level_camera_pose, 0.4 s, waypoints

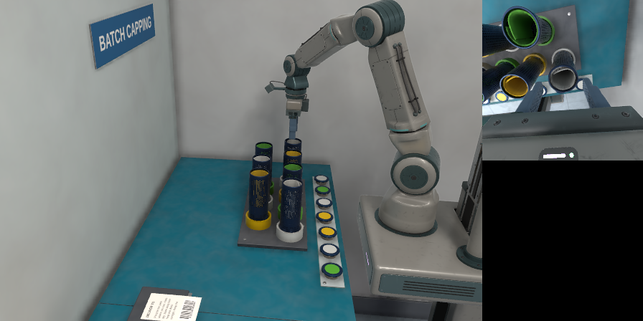R 179 534 1351, 0 100 -1, 20 1 98, 67. Base. Camera 756, 0 43 90, 100 0 0
R545634588500600499520501598067 B500500500

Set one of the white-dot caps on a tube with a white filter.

R545633588 B435500501
